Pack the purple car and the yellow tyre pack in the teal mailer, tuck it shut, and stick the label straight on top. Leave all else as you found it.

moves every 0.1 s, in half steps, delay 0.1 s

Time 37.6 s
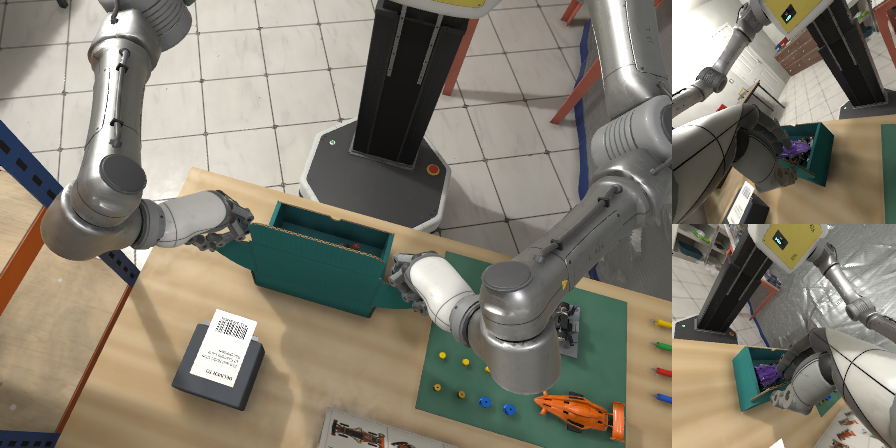C565 R470676326521598497585483550028t515529634i526574635m507572636r489543572e444627398 L545676304481598509545517412030t515473634i526426635m507426635r489457571e617625343

R509512519505556494500t500501500i500498500m500499500 L505510521507442504500t500499500m500499500r500500501
R512500525501562493500 L504500525506438505500t500495499i500502500m500501500r500500499
R515498525498564493500t500499500i500498500 L501498528503438508500t501492498i500504499m500503499r500500497
R518498525497562492500e442512590 L497498530502438510500t501488497i499505499m500505499r500500497
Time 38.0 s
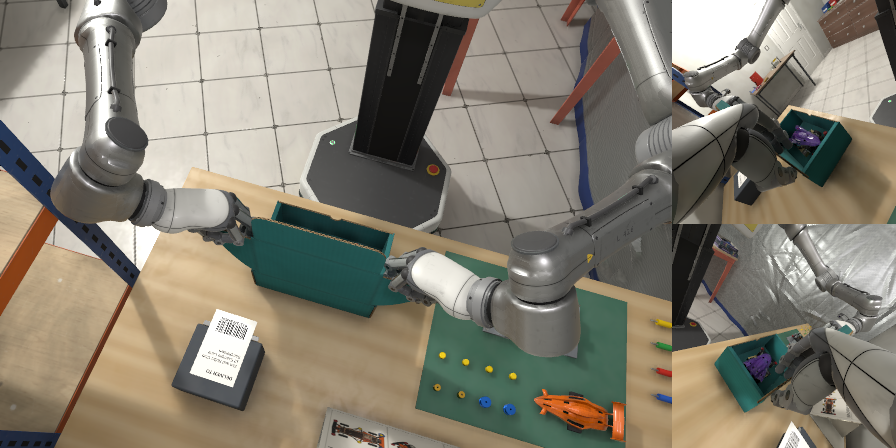C565 R472680329522597490597479507025t515529635i526571636m507571636r489543572e431633412 L545680308477597504578521441027t515471634i526428635m507426635r489457571e637629345

R521498522495562490500t500501500e449502586 L494496530502436510500t501489497r500500497
R524498522495562490500m500500499e456494581 L493496529501436511500t500490498m499506499r500500497
R525498520494560492500i500501500m500501499 L491496527499440510500t500493499m499506498r500500497
R525496514494554492500t501503499 L488494525499446510500t500496499m499505498r500500497
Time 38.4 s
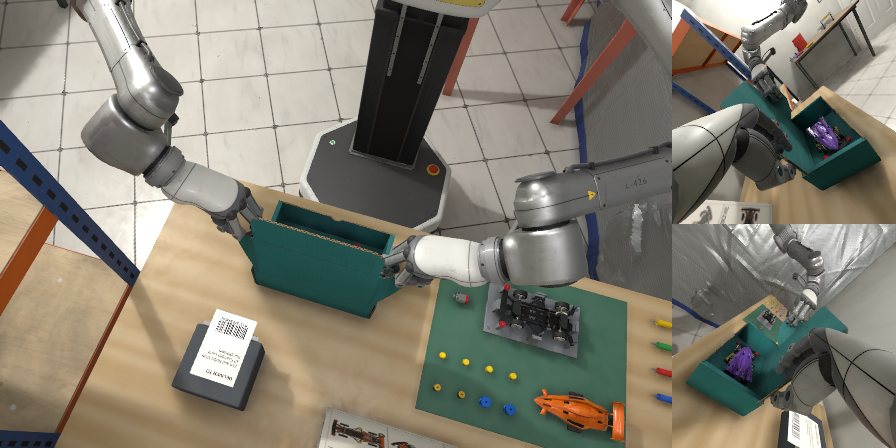C565 R476680333519596479590474464027t515528635i526571636m507572635r489543572e419633431 L544680313473596492595526483021t516466633i525433634m507427636r489457567e656627351

R523496510493548493500 L486496525499454510500t499498500i501499501m500504499r500499497e523530516
R524498509494544495500t501503499 L483496525498458509500t499500500i501498501m500503499e512594525
R530496509494544495500m499498500e504566528 L483498522496456507500t499500500i500498500m500501499r500498499e497628530
R531496507493548496500t501504500e521616525 L484496518495450509500i500498500m500499500r500499501e480628531
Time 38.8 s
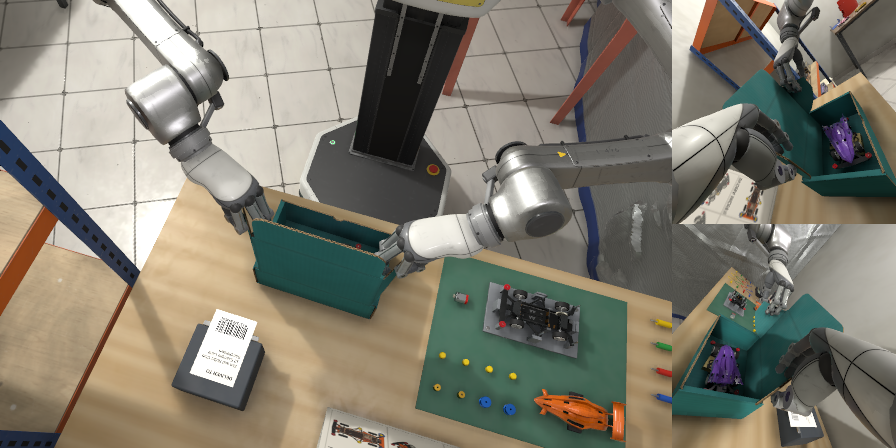C565 R480680334514595471574471439028t515528634i526572636m507573635r489543572e415630441 L541680317473595484595529511022t516468634i525431635m507429635r489456563e662633355

R529496504491552498500t501503500e538634515 L480496517495446509500r500500502
R528496499489558498500m501500500e555632499 L475496515493442507500t500499500r500501504
R528496496489558498500e563618484 L475498512493444505500t500501500i500498500r500501506
R525496493491550498500t501503499e565596473 L478496510493450505500t500502500r500501506
